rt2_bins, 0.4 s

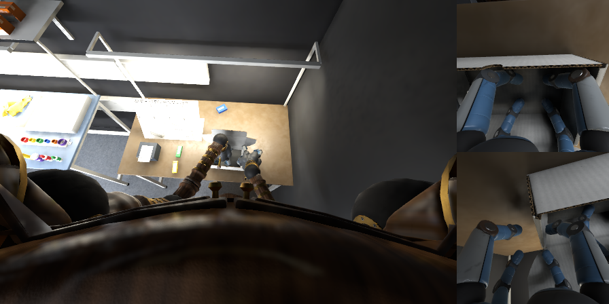R 476 -124 77, 63 -4 -77, 69 49 54, 67, tips 0 -44 179, 46 1 180, 0 43 179, -44 0 178. L 467 55 18, 0 0 -100, -64 77 0, 63, tips 0 41 176, 42 0 176, 0 -41 176, -42 1 176. Base. Head 2 69. Camera 87 1 1111, 36 1 -93, 3 -100 0

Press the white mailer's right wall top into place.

0 128 128 128 128 128 128 165 128 128 128 127 128 128 128 128 128 128 128 128 128 128 128 128 128 128 153 128 128 128 128 128 128 128 128 128 128 128 128 128 128 128 128 128
